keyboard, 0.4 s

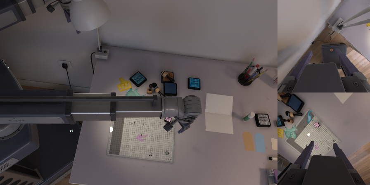R 220 900 294, -1 100 8, 54 7 -84, 65. L -272 900 808, 0 100 0, 63 0 -78, 80. Camera 1850, 6 90 44, 100 -7 0

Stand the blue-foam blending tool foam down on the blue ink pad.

R> a2 r8 w47 i10 e13 j3 x25
